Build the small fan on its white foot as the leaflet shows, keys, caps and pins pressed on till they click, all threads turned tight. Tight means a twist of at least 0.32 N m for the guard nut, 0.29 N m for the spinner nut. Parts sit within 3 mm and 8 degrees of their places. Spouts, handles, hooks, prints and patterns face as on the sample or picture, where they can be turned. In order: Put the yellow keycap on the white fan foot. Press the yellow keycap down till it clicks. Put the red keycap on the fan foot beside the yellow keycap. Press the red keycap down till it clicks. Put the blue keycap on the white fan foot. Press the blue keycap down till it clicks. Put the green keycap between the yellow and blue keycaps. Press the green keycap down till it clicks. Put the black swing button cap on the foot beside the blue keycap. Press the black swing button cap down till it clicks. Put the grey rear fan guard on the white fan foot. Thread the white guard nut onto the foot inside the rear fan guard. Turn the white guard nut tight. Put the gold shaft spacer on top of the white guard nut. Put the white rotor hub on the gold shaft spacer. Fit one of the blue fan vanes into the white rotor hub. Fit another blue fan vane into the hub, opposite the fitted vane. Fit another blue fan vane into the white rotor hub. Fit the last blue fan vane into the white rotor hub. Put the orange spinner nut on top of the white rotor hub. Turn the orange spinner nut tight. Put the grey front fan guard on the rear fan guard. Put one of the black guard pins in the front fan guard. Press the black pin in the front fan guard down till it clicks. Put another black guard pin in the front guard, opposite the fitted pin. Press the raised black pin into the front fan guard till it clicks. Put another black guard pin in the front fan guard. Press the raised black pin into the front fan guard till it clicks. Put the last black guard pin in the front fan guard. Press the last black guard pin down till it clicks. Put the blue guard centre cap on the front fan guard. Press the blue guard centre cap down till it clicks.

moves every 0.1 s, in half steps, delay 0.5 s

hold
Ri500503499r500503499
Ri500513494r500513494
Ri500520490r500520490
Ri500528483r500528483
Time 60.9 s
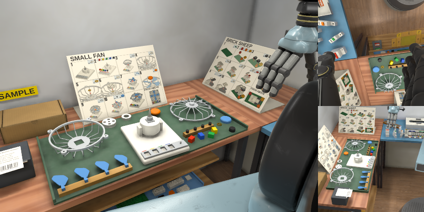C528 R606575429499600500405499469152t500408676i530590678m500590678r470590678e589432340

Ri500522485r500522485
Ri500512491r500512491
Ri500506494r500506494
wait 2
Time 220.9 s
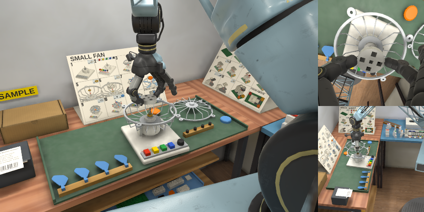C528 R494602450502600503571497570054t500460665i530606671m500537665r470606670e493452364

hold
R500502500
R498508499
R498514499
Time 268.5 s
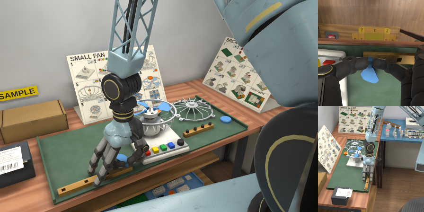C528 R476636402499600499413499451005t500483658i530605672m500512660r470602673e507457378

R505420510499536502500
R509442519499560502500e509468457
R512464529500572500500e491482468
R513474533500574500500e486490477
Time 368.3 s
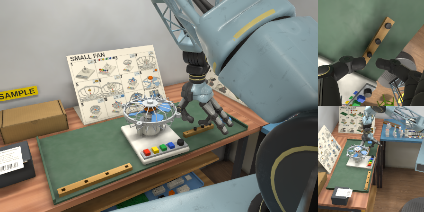C528 R540630455506600497585493447018t500478658i530625657m500519660r470624657e490479387

hold
Rm500498500
Rt500503500m500495500
hold
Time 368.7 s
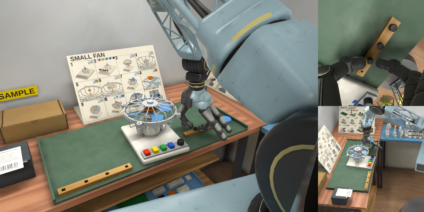C528 R540636455506600496585493447018t500478658i530625657m500519660r470624657e491484390

Rt500504500m500495500
Rt500504500m500495500
Rm500495500
Rt500499500m500498499r500500501
Rt500501499i500497503m500496497r500495504
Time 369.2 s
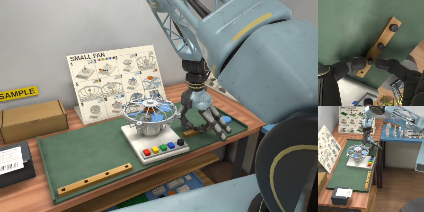C528 R540637455506600497585493447014t500479658i530625657m500517660r470624657e491484390

Rt500501498i500492506r500493506
Rt500504498i500491507m500495497r500493506
Ri500492506m500495498r500492506
Rt500503499i500492506r500492506
Ri500492505r500492506
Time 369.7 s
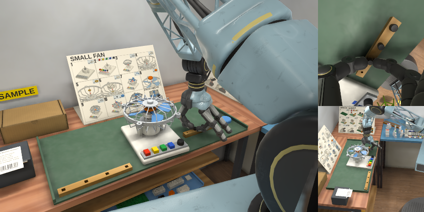C528 R540636455506600497585493447008t500482658i530625657m500513661r470625657e491484390

R500498500i500492505r500492505
R500486500i500492505r500492505
R500472500i500492505
R501452498r500494503
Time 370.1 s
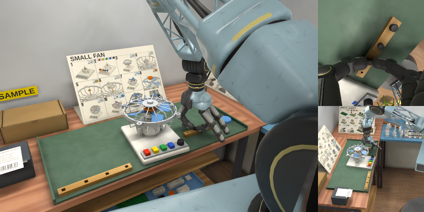C528 R540637455506600497585493447008t500482657i530616664m500513660r470617663e491484390

R499436498
R499414498
R497400497498498499500
R482396490498494499500e487442446
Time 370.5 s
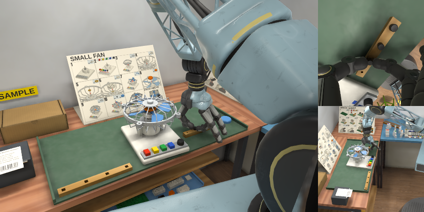C528 R540636455506600497585493447008t500482657i530606670m500513660r470607670e491483389

R465402479498490499500e479442437
R442416465498488499500e474442429
R427432457500488500500e471448424
R415452451500488500500e467458423
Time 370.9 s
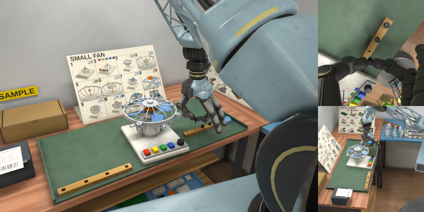C528 R540623455506600497585493447008t500482657i530601674m500513660r470601673e491475384

R408466445498488499500e466466427
R404478444498488499500e465472431
R404486444498488499500e466478433
R402496443498488501500e469482436
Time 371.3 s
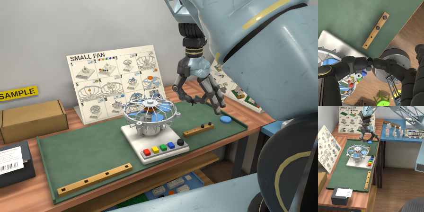C528 R533603451506600497588493452008t500482657i530601674m500513660r470601673e487462371

R404500444499488502500e470486441
R411512448500488500500e471494451
R422522455500490500500e474502463
R443536468498492501500e476512484
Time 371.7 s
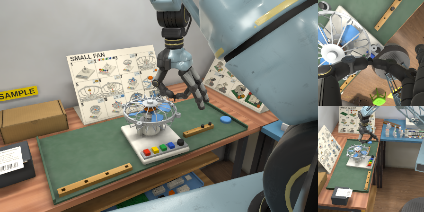C528 R515594441507600498591493460008t500482657i530601674m500513660r470601673e480454355

R466540481e481518500
R486534491500496500500e489514509
R497524497
R500510500
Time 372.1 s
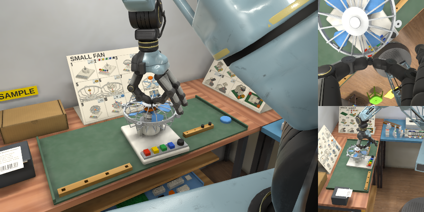C528 R495594429507600499595493468008t500482657i530601674m500513660r470601673e474451342

hold
R500500500
hold
hold
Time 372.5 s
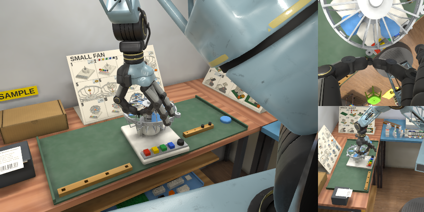C528 R487602424507600498596492472008t500482657i530601674m500513660r470601673e470454341

R503502505
R504504507
R503508505
R501510502
R500510500
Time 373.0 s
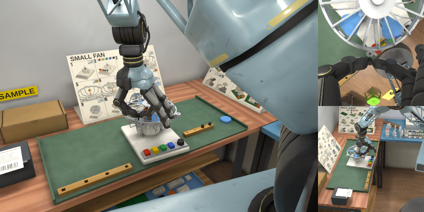C528 R487604424507600498596493473008t500482657i530601674m500513660r470601673e469455342

R500506500
R501504498
R501504498
R501504498
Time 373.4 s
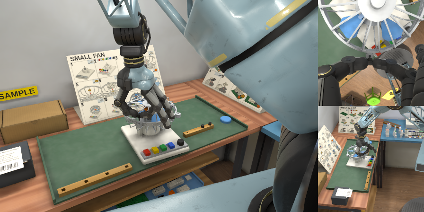C528 R487605425507600498596493473008t500482657i530601674m500513660r470601673e469455343

hold
R501502498
hold
hold
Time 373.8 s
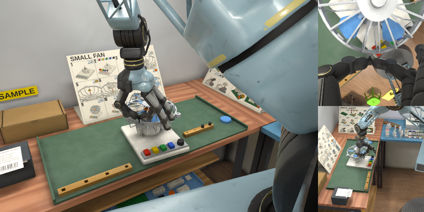C528 R487606425507600498596493473008t500482657i530601674m500513660r470601673e469456343

R500500500
hold
hold
Rt500506497i500502498m500490495r500502499
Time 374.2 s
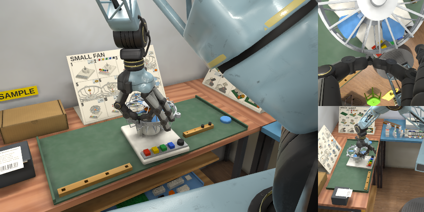C528 R487607425507600498596493473008t500482657i530601674m500513660r470601673e469456344

R499502502t500511494m500483490
R499504502t500514492i500499500m500478486r500499500
R500506500i500497502r500496502
R500506500t500514492i500495503r500495503
R500508500i500495502r500496502
R500512500t500514493i500496502r500496502
R500514500
R500514500
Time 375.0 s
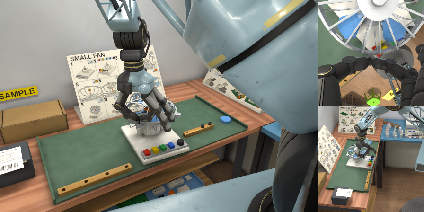C528 R487607425507600498596493473006t500483657i530601673m500512659r470601673e469457344

R502510501
hold
hold
R500504500t500507497m500488494
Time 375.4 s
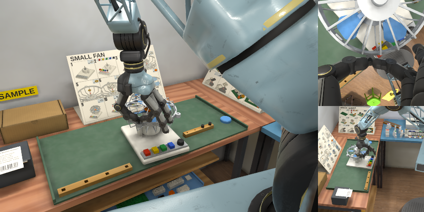C528 R487608425507600499596493473006t500483657i530596676m500512659r470596676e469457345

R500500500t500500501m500499500
R500498500t500499500m500500501
Rm500501500
Rt500499499
Rt500499499m500501499
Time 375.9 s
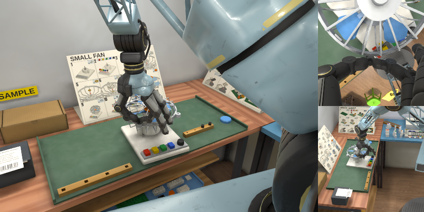C528 R487609425507600499596493473006t500483657i530595676m500512659r470595676e468457345

Rt500496499m500503499
hold
R500498500t500497500
R500486500t500500501i500514492m500503501r500514492
R504474499t500501501i500519489r500517491
R516474495498500499500i500523485r500517490
R530486490499500498500t500501501i500517488r500515490
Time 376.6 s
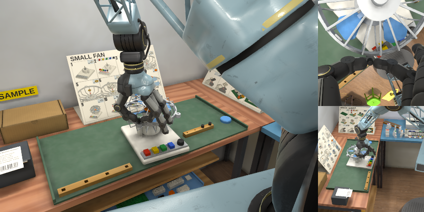C528 R487609425507600498596493473011t500480657i530595676m500515659r470595676e468457345

R525500493i500511492r500513490
R512508495i500506495r500510492
R502514499r500506495
R500520500i500501499
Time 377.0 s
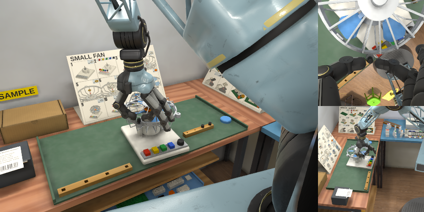C528 R487606425507600499596493473017t500478657i530605671m500518660r470605671e469456343

R500522500
R500524500i500503497
R501526498499500498500t500496505i500504497
R502526499
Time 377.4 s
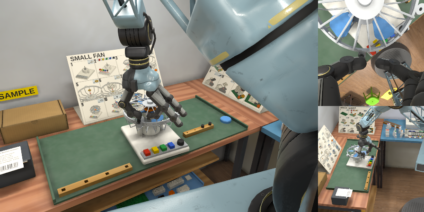C528 R491605424508600498596492473016t500479658i530624658m500518660r470622659e471454343

Rt500493508i500503497
Rt500492508
Rt500491509
Rt500491510
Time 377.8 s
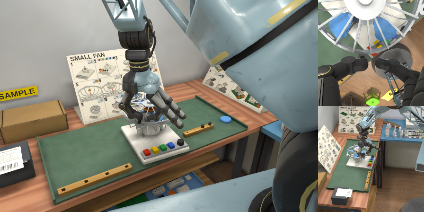C528 R491607424507600498596493473012t500483653i530622659m500518660r470625657e471455345

Rt500490510
Rt500489511
R502516501
R502508501t500488511
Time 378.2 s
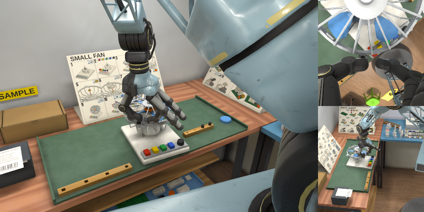C528 R491608424507600498596493473012t500483653i530625657m500518660r470625657e471456345

R502494501t500486510m500501500
R507476504499496498500t500486509
R515462511499488498500
R540462527499474498500t500497500m500501500
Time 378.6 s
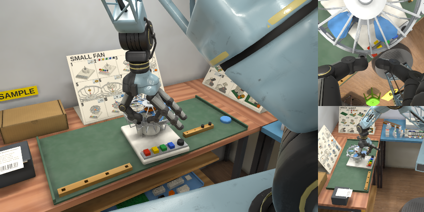C528 R491608424507600499596493473013t500482655i530625657m500518660r470625657e471455345

R563474540501460498500t500506494e541484529
R577490551500450500500t500509493e553488545
R578498551500446500500
R580500552500446500500
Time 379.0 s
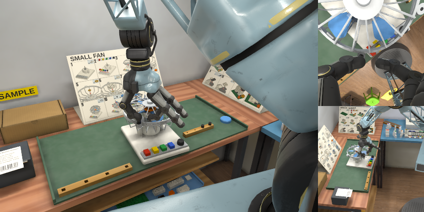C528 R492605424507600498596492474022t500473663i530625657m500519660r470625657e472454344

R578500551500446500500
R578502551502446501500
R579504549502446501500
R578510551502446501500
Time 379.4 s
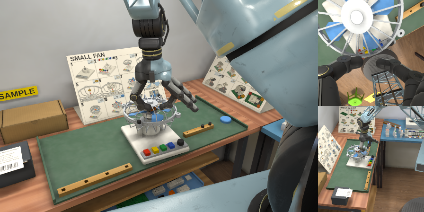C528 R503599431508600500600492499023t500474661i530625657m500520660r470625657e480450348

R577516551500446500500
R575526548500446500500
R571534547500446500500
R565548541502446501500
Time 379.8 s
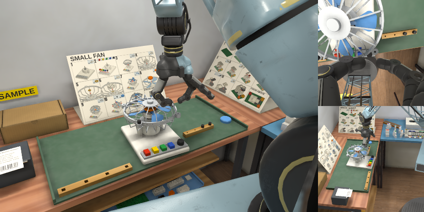C528 R519600442507600503592492538019t500477658i530625657m500520660r470625657e494449360

R556562536502446501500
R540572525500452500500
R526574516500460500500
R512566508502474501500
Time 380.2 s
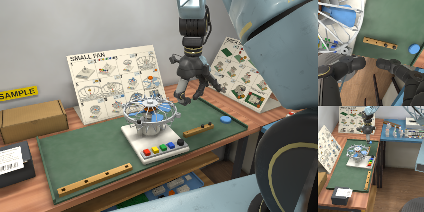C528 R535603452505600505570493571019t500477658i530625657m500520660r470625657e509450371

R503554503502488501500
R500538500
R498524499
R501510498
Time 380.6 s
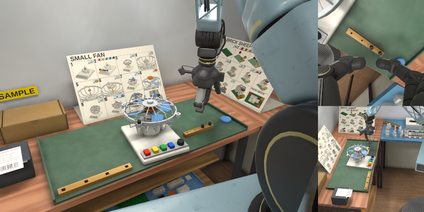C528 R547615460503600506539494592019t500478658i530625657m500520660r470625657e524457383

R501504498
hold
hold
R498510499
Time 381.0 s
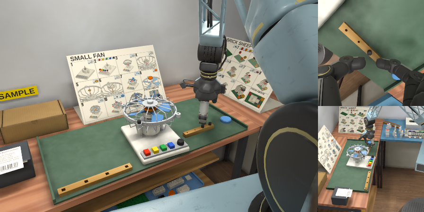C528 R548627461502600506527493596019t500478658i530625657m500520660r470625657e529464390

R498522499
R500534500
R501536502
R500528500
